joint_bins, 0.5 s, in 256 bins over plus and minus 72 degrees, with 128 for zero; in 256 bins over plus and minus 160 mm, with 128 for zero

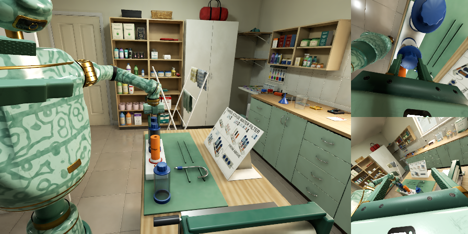R joints 16 61 26 130 -76 68 -18, 358 -245 588, 45 89 -7, 82 -44 -36, 110. L joints 107 104 -119 122 106 -95 -11, 265 485 221, 0 3 -100, 88 48 1, 39. Torso joints 466. Base. Camera 578 -452 608, -19 93 -33, 98 21 2

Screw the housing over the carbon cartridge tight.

128 128 128 128 128 128 128 255 136 129 121 128 128 126 24 78 128 128 128 128
